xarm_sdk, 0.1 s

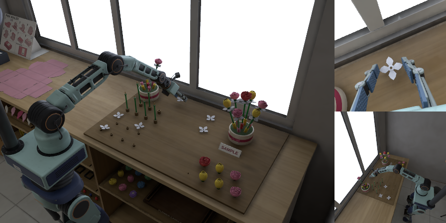R 837 -109 74, 61 -11 -78, -17 -98 0, 63. Base. Camera -507 -971 1152, 65 47 -60, 56 -83 -3
arm.set_servo_cartesian([836.7, -109.2, 73.5, 179.7, -38.4, -9.8])
arm.set_gripper_position(385)
base.move(0.0, 0.0, 0.0)

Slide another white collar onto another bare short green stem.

arm.set_servo_cartesian([823.0, -96.4, 101.3, 180.1, -37.9, -2.4])
arm.set_gripper_position(362)
base.move(-0.2, -0.2, 0.0)
